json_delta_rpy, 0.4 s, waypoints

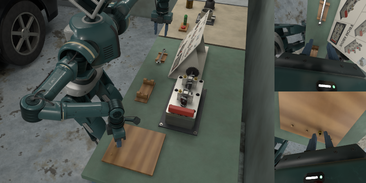R 301 -396 881, 0 0 -100, 58 -81 0, 25. L 314 254 1082, -1 0 -100, 100 0 -1, 47. Base. Camera 616 -1061 1823, -24 71 -66, 95 32 0

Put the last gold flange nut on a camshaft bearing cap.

{"right": {"position": {"x": 0.3, "y": 0.0, "z": -15.5}, "rotation": {"roll": 0.0, "pitch": -0.1, "yaw": -0.1}}, "left": {"position": {"x": 0.2, "y": 0.0, "z": -0.2}}, "base": {"forward": -0.2, "left": -0.1, "turn_left": 0.0}}
